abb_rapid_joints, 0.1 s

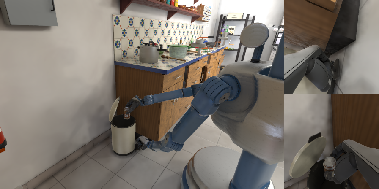R joints 65 -17 -92 51 11 -51 126, 823 428 475, 27 58 -77, 95 -29 12, 55, tips 21 27 177, 29 104 178, 6 103 177, -17 98 173, -39 101 155. L joints 19 12 -34 37 -97 -26 99, 776 326 34, 47 45 -76, -88 32 -35, 0, tips 30 -63 114, 25 -65 176, 9 -62 106, -14 -57 94, -32 -55 85. Torso joints 21. Camera -415 952 1201, 81 -44 -39, -47 -88 3
T_ROB_R: MoveAbsJ [64.6,-17.0,-92.2,51.2,10.6,-51.3,125.6], vmax, fine, tool0;
T_ROB_R: g_MoveTo 55.2;
T_ROB_R: Set_thumb [20.6,26.9,176.7];
T_ROB_R: Set_index [29.4,104.0,178.2];
T_ROB_R: Set_middle [5.7,102.9,177.4];
T_ROB_R: Set_ring [-17.5,97.6,172.7];
T_ROB_R: Set_little [-39.4,100.9,155.3];
T_ROB_L: MoveAbsJ [18.7,11.6,-34.1,37.4,-97.1,-25.9,99.1], vmax, fine, tool0;
T_ROB_L: g_MoveTo 0.0;
T_ROB_L: Set_thumb [29.5,-62.6,113.8];
T_ROB_L: Set_index [24.9,-64.9,175.8];
T_ROB_L: Set_middle [8.5,-61.8,105.7];
T_ROB_L: Set_ring [-14.2,-57.1,93.7];
T_ROB_L: Set_little [-32.0,-55.4,84.8];
Set_torso [21.5];

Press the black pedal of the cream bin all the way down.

T_ROB_R: MoveAbsJ [63.8,-18.4,-92.0,47.6,10.1,-49.3,125.7], vmax, fine, tool0;
T_ROB_R: g_MoveTo 40.3;
T_ROB_R: Set_thumb [22.2,36.9,175.6];
T_ROB_R: Set_index [29.8,96.9,177.2];
T_ROB_R: Set_middle [5.8,100.9,177.2];
T_ROB_R: Set_ring [-17.5,98.1,172.7];
T_ROB_R: Set_little [-39.3,100.7,155.3];
T_ROB_L: MoveAbsJ [19.8,11.1,-35.5,34.4,-98.2,-25.9,101.9], vmax, fine, tool0;
T_ROB_L: Set_thumb [29.5,-62.8,113.7];
T_ROB_L: Set_index [23.4,-74.3,178.7];
T_ROB_L: Set_middle [8.5,-61.8,105.6];
T_ROB_L: Set_ring [-14.5,-57.3,93.6];
T_ROB_L: Set_little [-32.0,-55.4,84.7];
Set_torso [20.4];
